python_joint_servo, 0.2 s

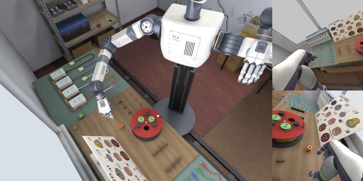R joints 17 56 -32 90 87 -52 -31, 494 -313 110, -14 17 -98, 76 64 0, 37, tips 15 11 124, 15 82 126, 6 44 74, -10 40 66, -22 39 60. L joints 129 88 -57 143 119 -110 60, 250 300 569, 0 0 -100, -100 0 0, 96, tips 15 12 123, 21 -106 124, 4 -106 125, -13 -107 122, -28 -104 102. Torso joints 825. Base. Camera 908 164 1177, -49 -32 -81, -46 89 -7
right.servo_j([0.301, 0.974, -0.552, 1.566, 1.516, -0.915, -0.547])
right.gripper.move(0.037)
right.move_thumb(0.015, 0.011, 0.124)
right.move_index(0.015, 0.082, 0.126)
right.move_middle(0.006, 0.044, 0.074)
right.move_ring(-0.010, 0.040, 0.066)
right.move_little(-0.022, 0.039, 0.060)
left.servo_j([2.247, 1.540, -1.003, 2.498, 2.071, -1.915, 1.048])
left.gripper.move(0.096)
left.move_thumb(0.015, 0.012, 0.123)
left.move_index(0.021, -0.106, 0.124)
left.move_middle(0.004, -0.106, 0.125)
left.move_ring(-0.013, -0.107, 0.122)
left.move_little(-0.028, -0.104, 0.102)
torso.move(0.825)
base.move(0.000, 0.000, 0.000)

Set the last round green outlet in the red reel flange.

right.servo_j([0.291, 1.003, -0.538, 1.499, 1.551, -0.854, -0.484])
right.move_little(-0.021, 0.039, 0.060)
left.servo_j([2.246, 1.540, -1.004, 2.499, 2.070, -1.914, 1.047])
